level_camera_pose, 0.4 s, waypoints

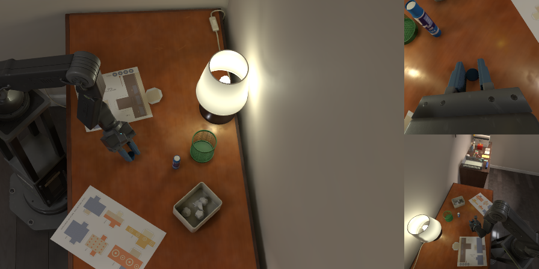R -77 1678 668, 57 60 -56, -69 0 -72, 25. Camera 2462, 9 91 41, 100 -9 0
R481919417557560444431500428025

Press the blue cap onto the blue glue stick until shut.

R482912417557560444431500428000
